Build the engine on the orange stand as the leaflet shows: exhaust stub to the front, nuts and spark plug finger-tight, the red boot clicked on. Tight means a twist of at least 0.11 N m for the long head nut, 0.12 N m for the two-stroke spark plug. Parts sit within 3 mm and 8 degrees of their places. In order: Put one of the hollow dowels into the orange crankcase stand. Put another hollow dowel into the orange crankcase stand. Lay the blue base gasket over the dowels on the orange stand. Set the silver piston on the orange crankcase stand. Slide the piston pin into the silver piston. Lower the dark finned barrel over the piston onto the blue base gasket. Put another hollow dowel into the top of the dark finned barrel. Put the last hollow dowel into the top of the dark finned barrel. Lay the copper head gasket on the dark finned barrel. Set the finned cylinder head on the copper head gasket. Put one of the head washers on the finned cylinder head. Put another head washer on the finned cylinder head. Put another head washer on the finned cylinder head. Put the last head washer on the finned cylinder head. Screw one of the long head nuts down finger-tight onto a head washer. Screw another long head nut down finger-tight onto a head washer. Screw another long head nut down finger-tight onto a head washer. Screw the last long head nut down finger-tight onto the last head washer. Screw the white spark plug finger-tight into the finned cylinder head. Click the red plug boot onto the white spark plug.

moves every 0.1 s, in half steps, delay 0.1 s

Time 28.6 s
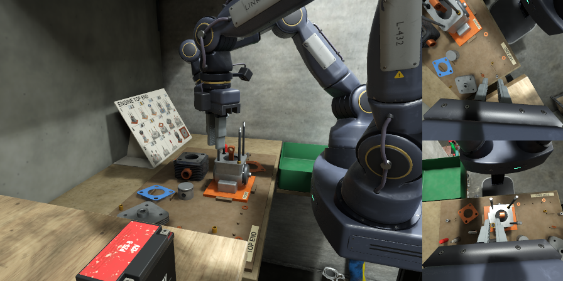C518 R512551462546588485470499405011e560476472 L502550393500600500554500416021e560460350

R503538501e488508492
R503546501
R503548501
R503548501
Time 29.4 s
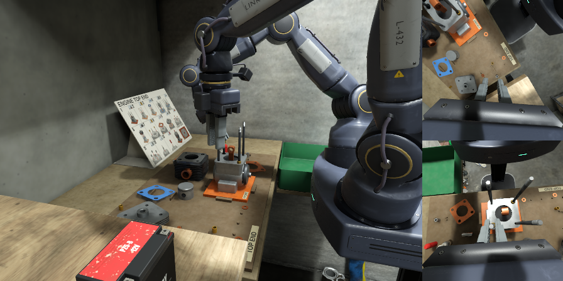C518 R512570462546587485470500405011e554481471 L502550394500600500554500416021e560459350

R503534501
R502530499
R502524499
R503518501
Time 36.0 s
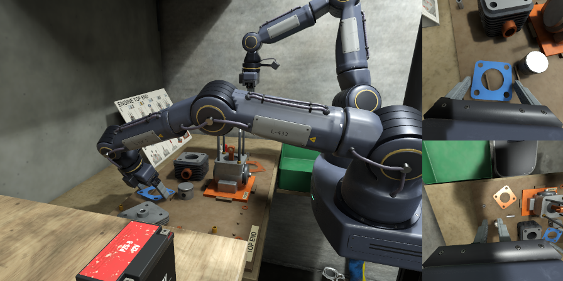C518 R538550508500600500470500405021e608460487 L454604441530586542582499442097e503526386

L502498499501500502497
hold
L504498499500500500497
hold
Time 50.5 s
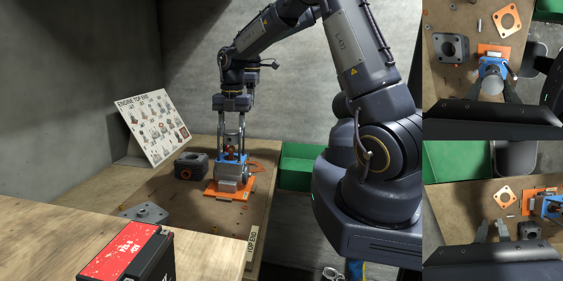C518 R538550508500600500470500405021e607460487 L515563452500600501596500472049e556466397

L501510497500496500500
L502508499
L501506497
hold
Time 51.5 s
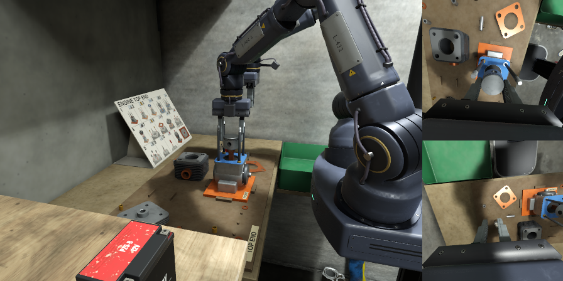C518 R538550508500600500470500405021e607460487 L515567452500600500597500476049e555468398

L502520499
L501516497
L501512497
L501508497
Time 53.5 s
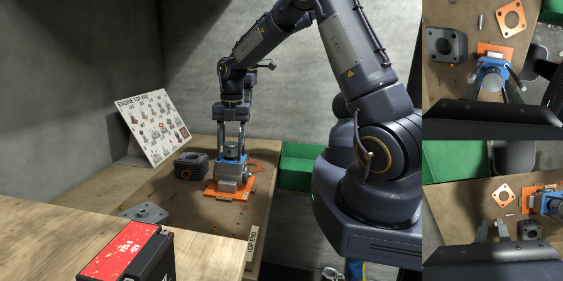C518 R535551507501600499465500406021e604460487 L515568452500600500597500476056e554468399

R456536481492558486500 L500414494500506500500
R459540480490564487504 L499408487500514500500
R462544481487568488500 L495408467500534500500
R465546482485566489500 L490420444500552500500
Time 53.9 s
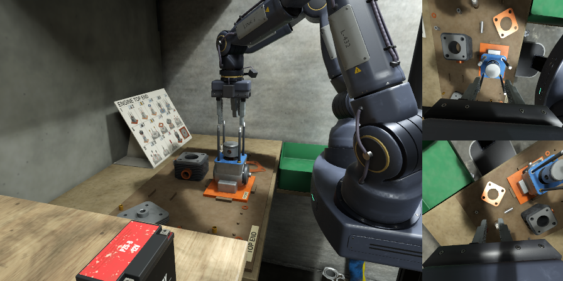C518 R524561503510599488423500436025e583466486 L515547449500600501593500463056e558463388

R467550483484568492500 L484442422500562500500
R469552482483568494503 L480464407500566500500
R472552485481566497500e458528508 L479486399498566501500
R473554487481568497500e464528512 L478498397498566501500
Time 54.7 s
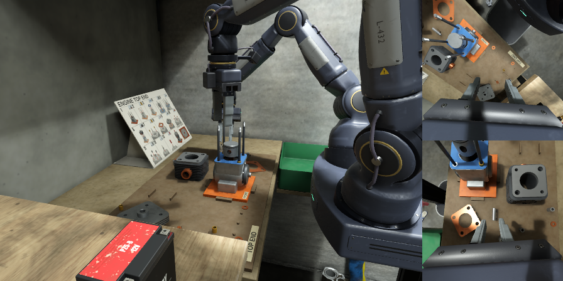C518 R513584498491591460403501523028e568476491 L506542411500600501528501404056e559459360

R497542497 L483530421498546501500
R502526499499504503500 L488528438498530501500
R504512499 L492520458500516500500
L497512475
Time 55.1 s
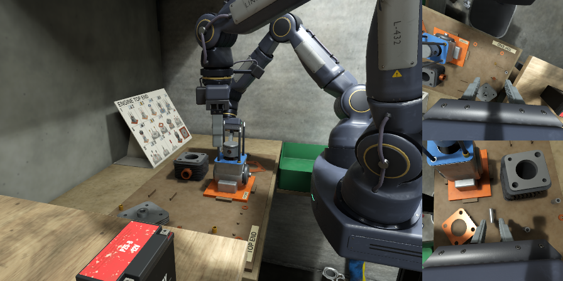C518 R512592497486590459405500532028e565480494 L503549396500600500497500400056e560459352

L500504489
L500500496
hold
hold
hold
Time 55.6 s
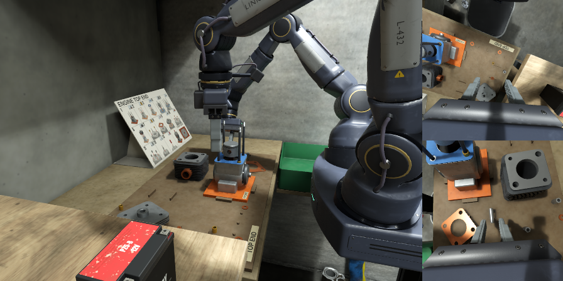C518 R512592497486590459405500532028e565481494 L502550393500600501497501400056e560459351

hold
hold
L503500501
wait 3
R503508501
R504520500500498500500
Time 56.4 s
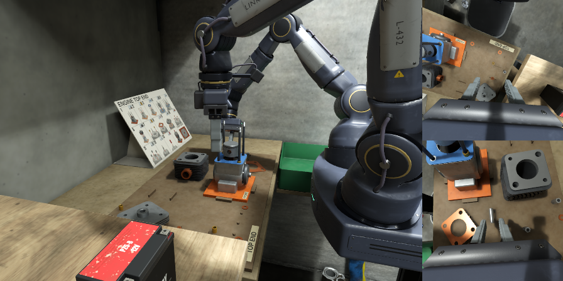C518 R512592497486590459405500532028e565481494 L502550394500600501497501400056e560459351

R506534498500496500500
R506542498
R504540500
R502532499
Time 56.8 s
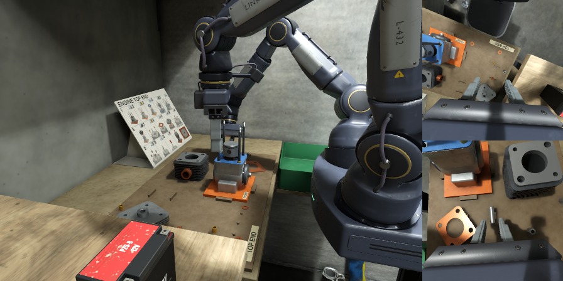C518 R513599497487590458405500530028e562484496 L502550394500600501497501400056e560459351

R502520499
R502510499
R502504499
hold
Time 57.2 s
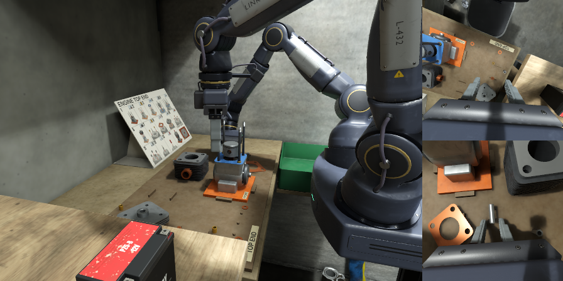C518 R513604497487590458405500530028e560488498 L502550394500600501497501400056e560459351

hold
R502498499500500500472
hold
hold
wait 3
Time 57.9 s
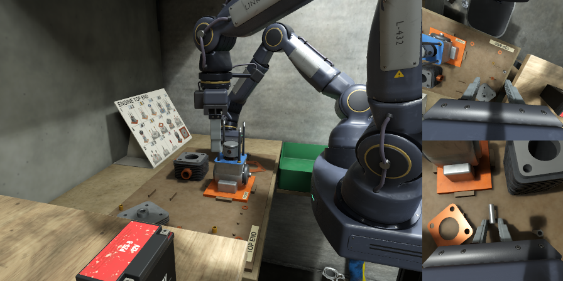C518 R513605497487590458405500530016e560488498 L502550394500600501497501400056e560459351

hold
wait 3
R502488499
R501472497
R504448494
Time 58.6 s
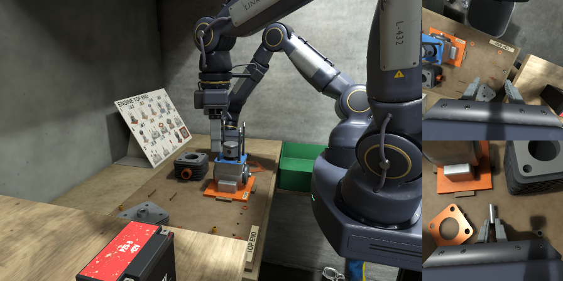C518 R513604497487590458405500530012e560487498 L502550394500600501497501400056e560459351

R507428491
R511414480
R518408465
R525412449
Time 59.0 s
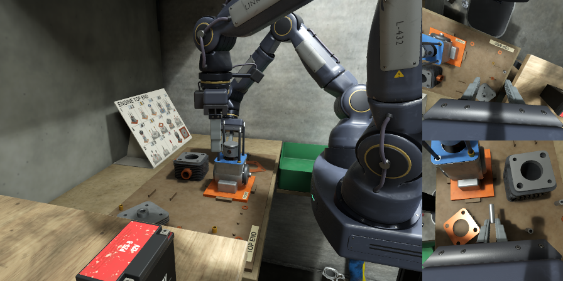C518 R514590495486590459405500531012e567478493 L502550394500600501497501400056e560459351

R530422440
R531438432
R527456427
R515486436
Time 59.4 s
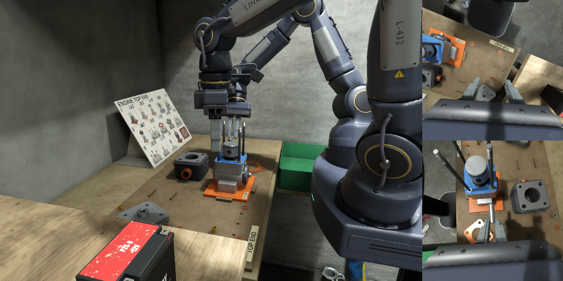C518 R520573483486590459405499531012e581466486 L502550394500600501497501400056e560459351

R505510448
R499520466
R499516481
R499508492
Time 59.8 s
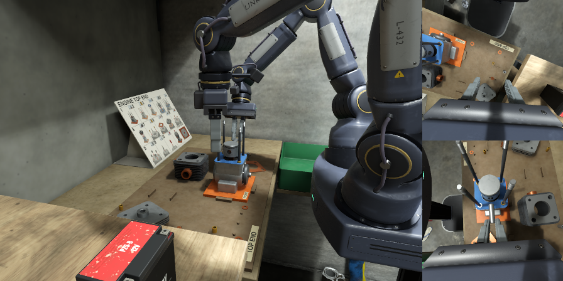C518 R521573472487590459405500530012e583465482 L502550394500600501497501400056e560459351

hold
hold
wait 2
R500498494
R497498488
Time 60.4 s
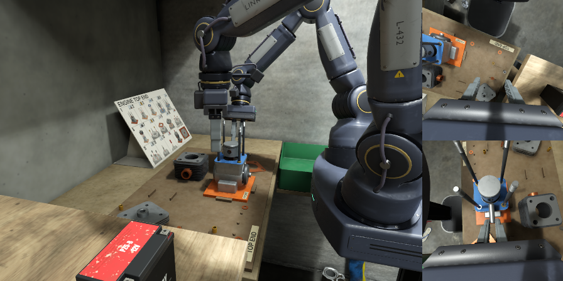C518 R521575471487590458405500530012e582465482 L502550394500600501497501400056e560459351

R497498486500498500500
R498498486
R500498489
R500498494
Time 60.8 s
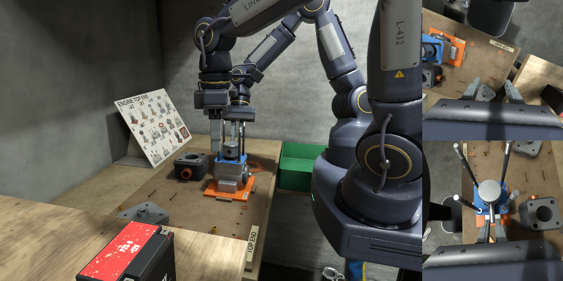C518 R520575468487590458404500530012e581465481 L502550394500600501497501400056e560459351

hold
hold
hold
R499500492
R498500484
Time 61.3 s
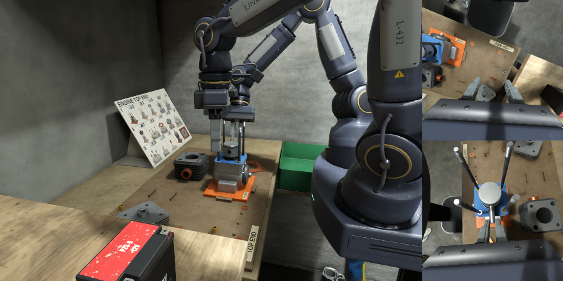C518 R520574467487590458404500530012e581465481 L502550394500600501497501400056e560459351

R496498480
R495498478
R495498478
R494498481
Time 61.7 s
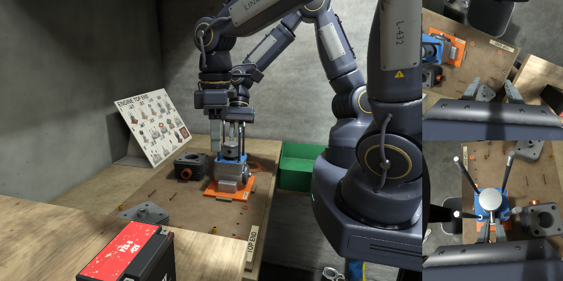C518 R519575463487590458404500530012e580465479 L502550394500600501497501400056e560459351

R497498486
R499498492
hold
hold
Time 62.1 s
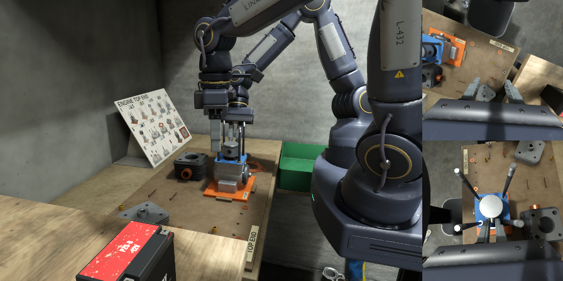C518 R518574460487590458404500530012e579465478 L502550394500600501497501400056e560459351

hold
R502500499500500500510
R502500499500500500507
hold
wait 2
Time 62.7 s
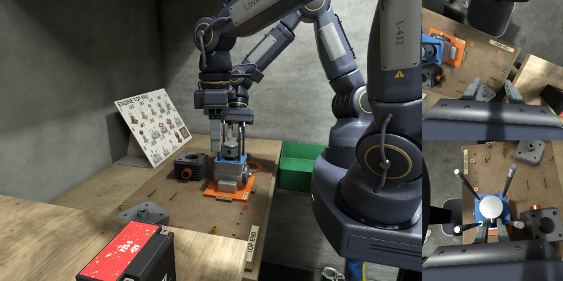C518 R518575460487590458404500529019e579465478 L502550394500600501497501400056e560459351

hold
R504498505
R506498515
R507500519
R507500517
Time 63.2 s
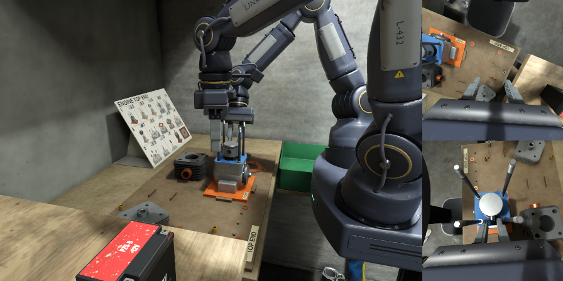C518 R518575462487590458404500530019e580465479 L502550394500600501497501400056e560459351

R504500511
hold
R503498501
R502498499500500500481
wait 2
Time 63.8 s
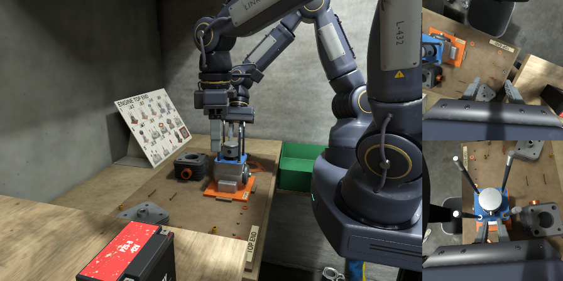C518 R519575464487590458404500530019e580465480 L502550394500600501497501400056e560459351

hold
hold
hold
hold
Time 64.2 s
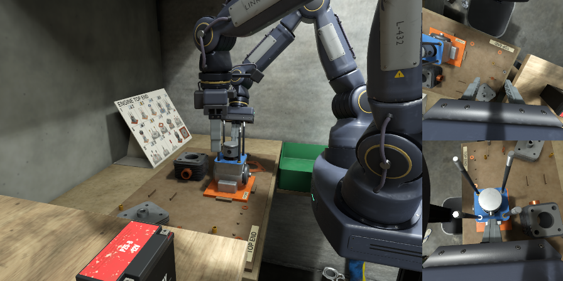C518 R519575464487590458404500530000e580465480 L502550394500600501497501400056e560459351

R501498493
R498498486
R497498482
R495500483
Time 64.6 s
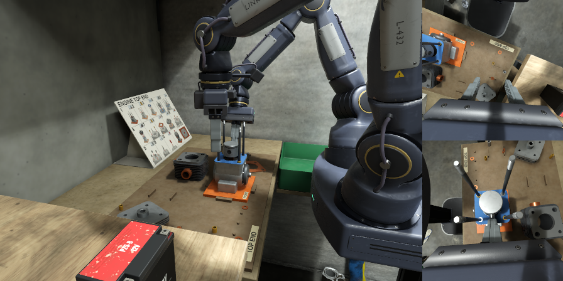C518 R518575462487590458404500530000e580465479 L502550394500600501497501400056e560459351

R497500486
R499498492
hold
R501498497
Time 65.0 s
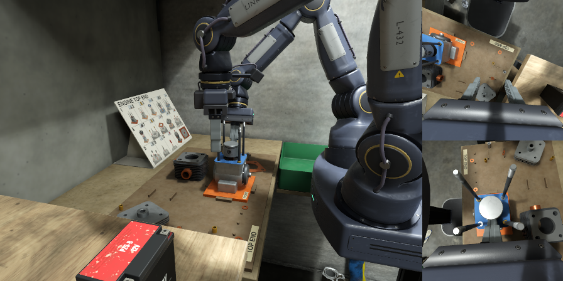C518 R518575460487590458404500530000e579465478 L502550394500600501497501400056e560459351

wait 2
R503488503
R506474509
R507454519
R509438529
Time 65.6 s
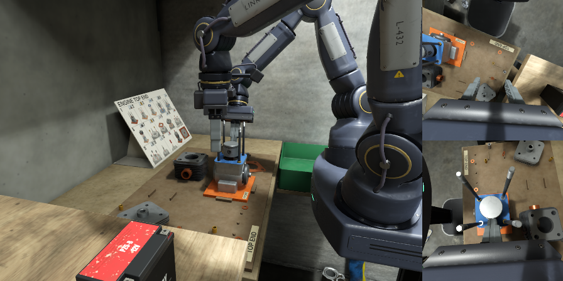C518 R518571461487590458404500530000e583463478 L502550394500600501497501400056e560459351

R506434532502500499500
R495440530504500499518
R467458531509500496500
R437480530517498495540
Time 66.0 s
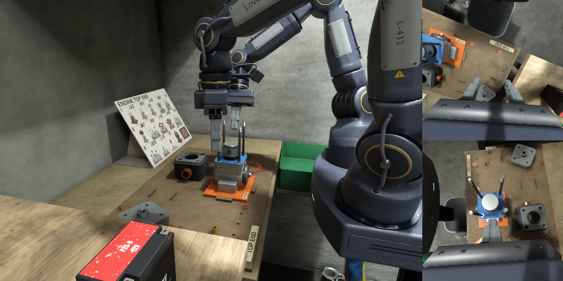C518 R517558468488591460404500530000e588462478 L502550394500600501497501400056e560459351

R416502527525498492540
R408520524527498491540e403538453
R407536520529496492540
R412550518529496492540
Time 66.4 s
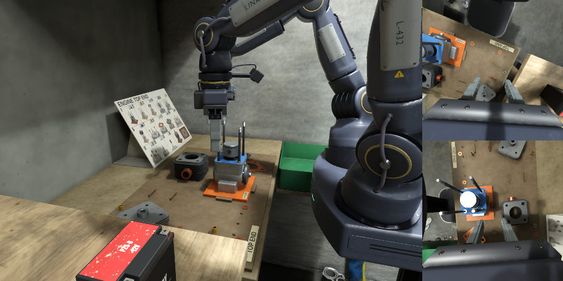C518 R501558473493596474404501528047e574467472 L502550394500600501497501400056e560459351

R425564517529498492540
R441572515526498494535
R463572509518498497500
R483564505511500500500
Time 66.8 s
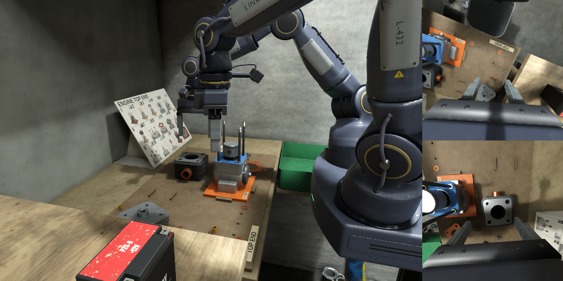C518 R484571476500600495403501526104e554480463 L502550394500600501497501400056e560459351

R494546502505500502500
R501528502
R503512501
R503502501500500500500
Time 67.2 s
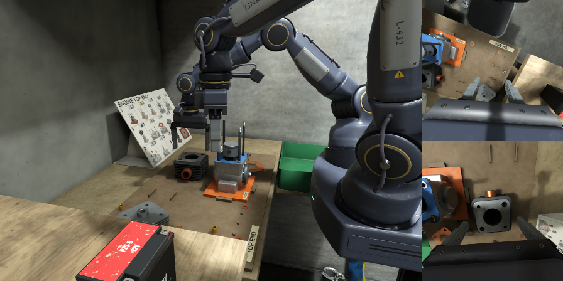C518 R482582477500600500403500526110e549486461 L502550393500600501497501400056e560459351

hold
R502498499
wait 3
R503508501
R502520499
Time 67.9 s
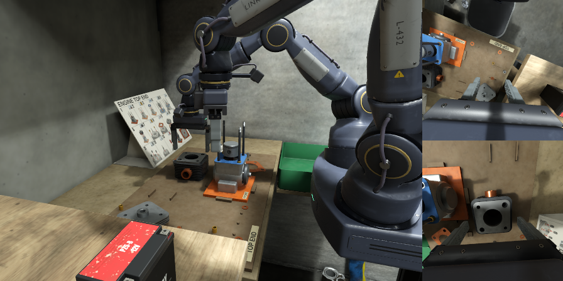C518 R482583477500600500403500526110e549486461 L502550393500600501497501400056e560459351

R502534499
R502542499
R503540501
R503532501
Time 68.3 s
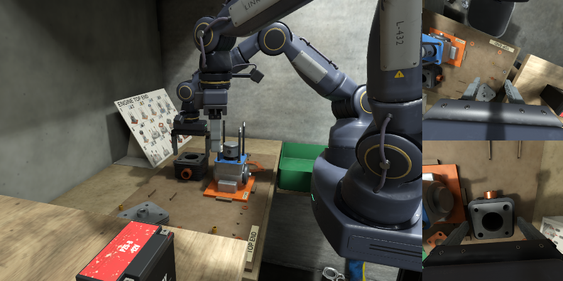C518 R482590477500600500403500526110e546490461 L502550393500600501497501400056e560459351

R502520499
R502512499
hold
hold
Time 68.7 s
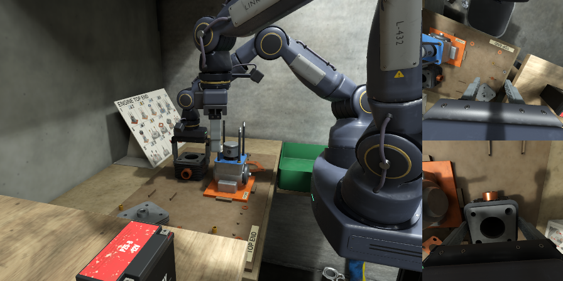C518 R482595477500600500403500526110e545492461 L502550393500600501497501400056e560459351

R503498501500500500484
hold
hold
hold
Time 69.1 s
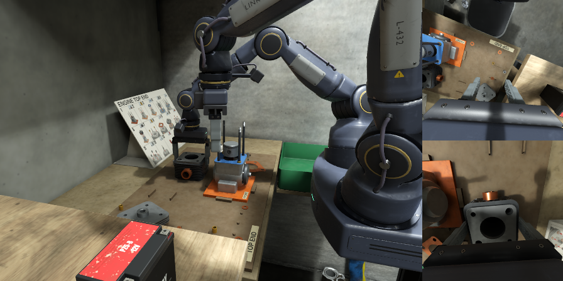C518 R482595477500600500403500526106e545492461 L502550393500600501497501400056e560459351

hold
hold
R502486499
R502468499
R502434499
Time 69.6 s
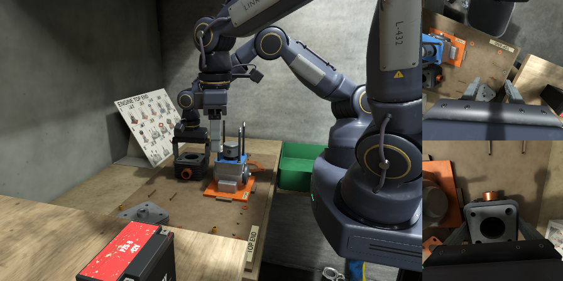C518 R482595477501600500403501526106e545492461 L502550394500600501497501400056e560459351

R499404498501496502500
R501380497501488502500
R504376499499478503500
R506374498499464503500
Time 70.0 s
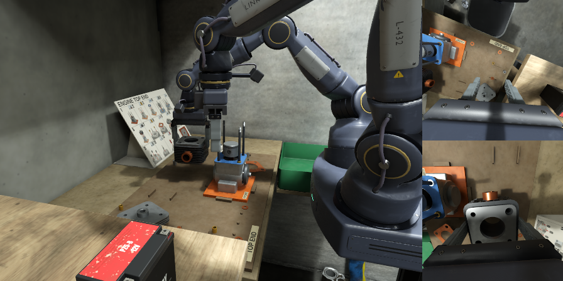C518 R482576477501600500402501520106e550485461 L502550394500600501497501400056e560459351

R509378494500452500500
R511380491500448500500
R514378488499446503500
R522378485499444503500
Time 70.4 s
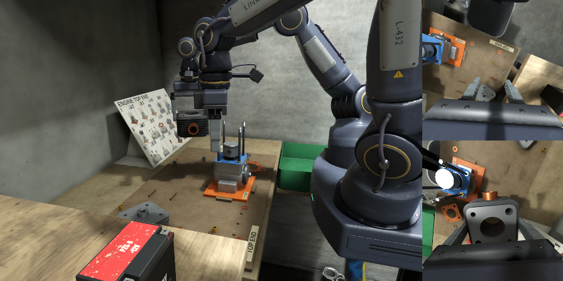C518 R484551476501600500401501484106e559476464 L502550394500600501497501400056e560459351

R527386481500446500500
R533386476500446500500
R541392468500446500500
R554402459499446503500
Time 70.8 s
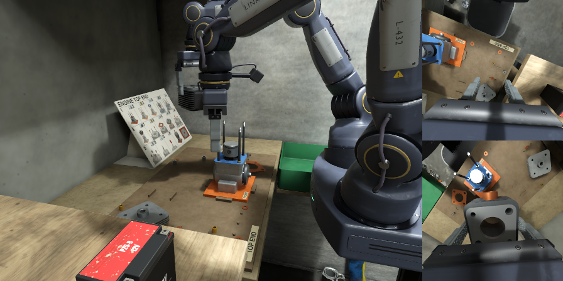C518 R490528471501600500416501446106e567470465 L502550394500600501497501400056e560459351

R566420450499446503500
R579454444500448500500
R580492442499450498500
R573532447499452498500
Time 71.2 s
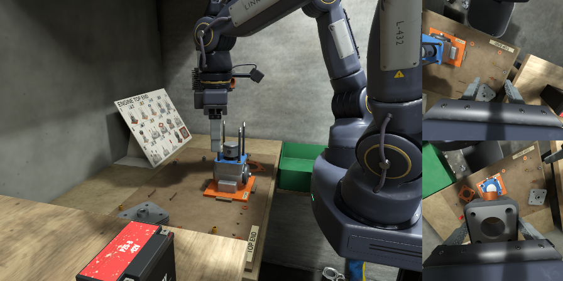C518 R505516461500600500444500417106e581462467 L502550394500600501497501400056e560459351

R558560457500456500500
R537568474500472500500
R521562487499486498500
R508540499
